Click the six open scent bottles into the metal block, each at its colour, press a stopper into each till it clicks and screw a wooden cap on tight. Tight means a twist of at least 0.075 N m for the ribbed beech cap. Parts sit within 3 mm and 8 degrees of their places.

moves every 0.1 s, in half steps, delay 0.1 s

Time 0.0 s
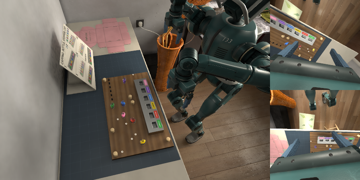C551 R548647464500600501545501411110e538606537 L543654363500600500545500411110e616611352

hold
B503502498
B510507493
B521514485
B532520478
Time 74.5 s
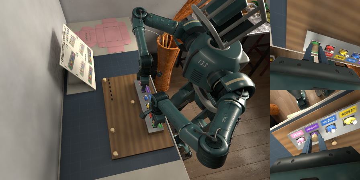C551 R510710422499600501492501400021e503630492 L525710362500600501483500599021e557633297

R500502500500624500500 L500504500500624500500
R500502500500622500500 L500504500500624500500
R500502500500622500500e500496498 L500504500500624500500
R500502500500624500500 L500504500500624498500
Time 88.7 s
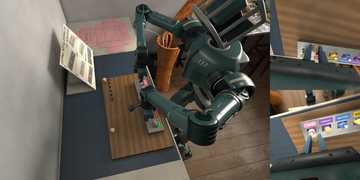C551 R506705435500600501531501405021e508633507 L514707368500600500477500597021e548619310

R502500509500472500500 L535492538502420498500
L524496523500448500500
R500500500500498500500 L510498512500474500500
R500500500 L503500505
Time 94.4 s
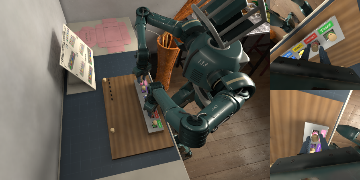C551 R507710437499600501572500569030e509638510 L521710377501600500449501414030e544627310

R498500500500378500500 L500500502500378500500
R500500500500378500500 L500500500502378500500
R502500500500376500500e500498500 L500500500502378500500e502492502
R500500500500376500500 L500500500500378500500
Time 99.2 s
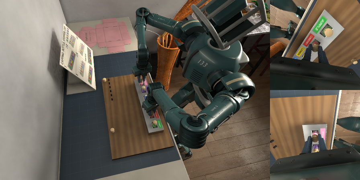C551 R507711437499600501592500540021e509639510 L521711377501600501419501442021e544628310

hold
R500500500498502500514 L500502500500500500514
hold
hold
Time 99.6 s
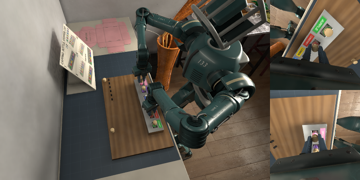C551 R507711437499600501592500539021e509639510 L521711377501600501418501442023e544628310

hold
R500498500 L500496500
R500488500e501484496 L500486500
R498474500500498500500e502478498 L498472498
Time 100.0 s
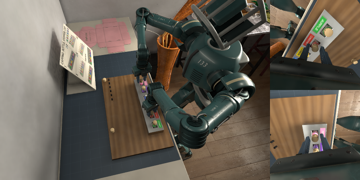C551 R507710437500600501592500538035e509639510 L521711377501600501418501442035e544628310

R494460501500486500500e505482505 L493454496500496500500
R485454503500470500500e507484507 L481444494500486500500
R472464507500444500500e505488503 L455456483500468500500
R460480508500418500500e505492505 L428476473500450500500
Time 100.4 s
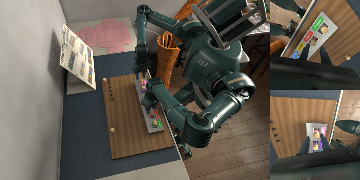C551 R505702437500600501586500552035e510635511 L518701376500600501423501437035e546624309

R449496510500400500500 L405502465500436500500e489502512
R447504512500392500500 L396518461500428500500e478512520
R447510512500390500500 L392528458500424500500e471522525
R445510509500388502500 L390530457500422500500e467526530
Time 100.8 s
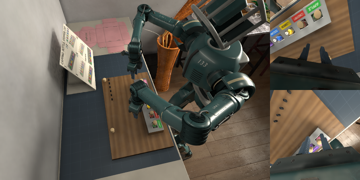C551 R495701440500600501531499595035e510635512 L499702368501600501460501409035e544624311

R445510509500388502500 L390532459500422500500
R447510510500388500500 L392530460500424502500
R447510510500388500500 L405528465500432502500
R447510510500388502500 L420522470500444502500
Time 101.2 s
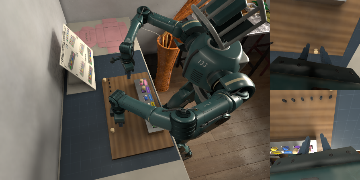C551 R483703442501600501453499588035e510638511 L476708360501600501514501401035e537630318

R447510512500388502500e494506491 L449516481500464502500
R447508512500388500500e493500486 L475508491498482502500
R447508512500388500500 L491504496
R445510509500388502500
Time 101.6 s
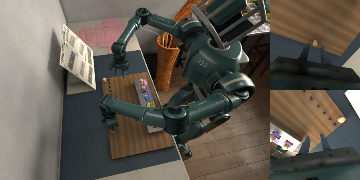C551 R472706444501600501404500528035e508639509 L467711356501600500536500407035e532635324

R445510509500388502500
R447510512500388500500
R447510512500390500500
R447510512500390500500e488506477
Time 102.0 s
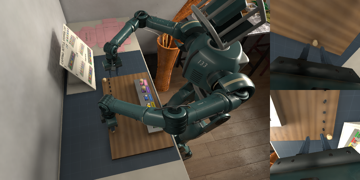C551 R461707446500600501413501451035e506642505 L467711356500600500536500407035e532636325

R447510510500388502500e490504478
R447510510500390502500e489504473
R453510509500402500500
R460504508500420500500
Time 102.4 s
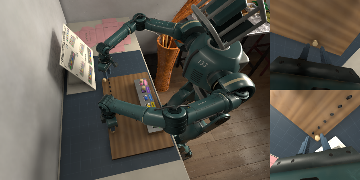C551 R450710449500600501473501404035e504643500 L467711356500600500536500407035e532636325

R476504505500446500500
R487502502500472502500
L500500500
hold
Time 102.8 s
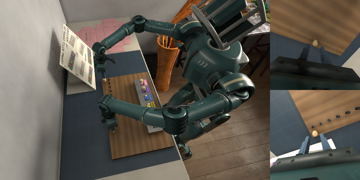C551 R445710449500600501506501400035e502645497 L467711356500600500536500407035e532636325

hold
R500500502
hold
hold
hold
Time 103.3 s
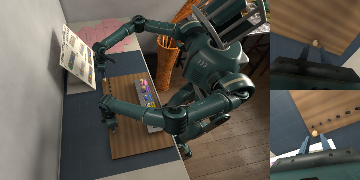C551 R445710450500600501506501400035e503645497 L467711356500600500536500407035e532636325

L498522500500498500500
L498544498500496500500
L498554498
L498544498
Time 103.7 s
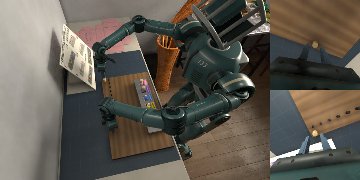C551 R445710450500600501506501400035e503645497 L467717356500600500537500407035e532638325

L500530500
L500518500500500500465
L500508500e499496504
L500504500
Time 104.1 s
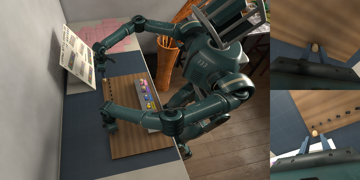C551 R445710450500600501506501400035e503645497 L467722356500600500537500407029e531642326

hold
hold
hold
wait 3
L504492503500494500500
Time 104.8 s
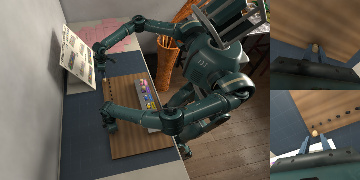C551 R445710450500600501506501400035e503644497 L467723356500600500537500407021e531641327

L509484506500482500500
L522478515502456500500
L536476526502430500500
L548476534500408500500
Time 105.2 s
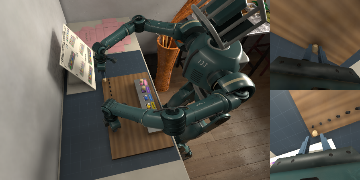C551 R445710450500600501506501400035e503644497 L469720357500600501551500414021e532639325

L554480537500394498500
L555484540500388498500e511454498
L557484540500386498500e509452504
L557484540500388500500e511450506
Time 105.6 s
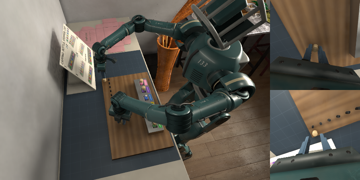C551 R445710450500600501506501400035e503644497 L481715366500600500598500478021e534630323

L557484540500388500500e510452510
L555482540500388500500e509450516
L557484540502386498500e510448522
L557484540502386498500e511448527
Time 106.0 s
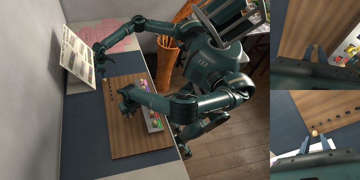C551 R445710450500600501506501400035e502644497 L493712374500600500583500555021e536620325

L557484540500386498500
L555482540500388500500
L557482540500388500500
L557484540500386498500
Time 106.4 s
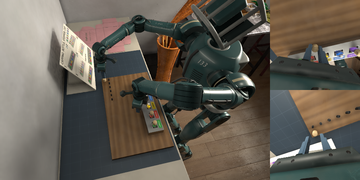C551 R445710450500600501506501400035e502644497 L504708382500600501518499598021e539609332

L555486540500388498500
L548488534500400498500e515460546
L541492529500418498500e513470535
L527496520500448500500e507482524
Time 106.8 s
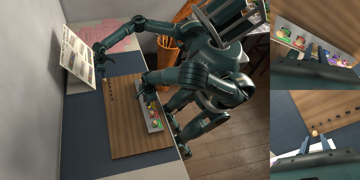C551 R445710450500600501506501400035e502644497 L515705390501600501446500584021e542598342

L513498509500474500500e505490515
L504498503500490500500e501496504
L500500500
hold
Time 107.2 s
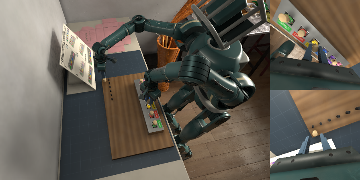C551 R445710450500600501506501400035e502644497 L518705392501600500431500572021e543595346

hold
hold
L500504500500464500500
L500506500500428500500
L500508500500412500500
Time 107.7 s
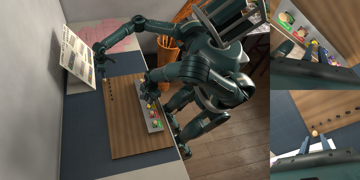C551 R445710450500600501506501400035e502644497 L518705392501600500425500566021e543595347

L500508500500412500500
L500508498500412500500
L500508500500418500500
L500514500500448500500
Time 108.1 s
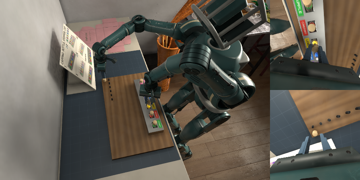C551 R445710450500600501506501400035e502644497 L518707392500600500400500508021e545591356

L500516500500488500500
L500514500500546500500
L500514500500594498500
L500512500500620498500
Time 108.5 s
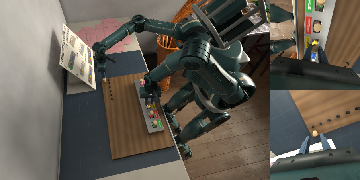C551 R445710450500600501506501400035e502644497 L518709392500600500400500497021e545591359

L500504500502624500500
L500504500502624500500
L500504500500624500500
L500504500500624500500
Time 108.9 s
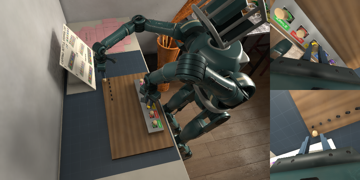C551 R445710450500600501506501400035e503644497 L518710392501600501433500574021e541597348

L500504500500624500500
L500504500500624500500
L500504500500624500500
L500504500500624500500
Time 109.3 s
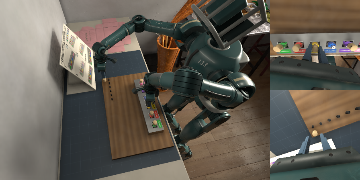C551 R445710450500600501506501400035e503644497 L518710392501600500514500599021e538604339

L500504500500624500500e493530474
L500504500500624500500
L500504500500624500500
L500504500500624500500e494526480
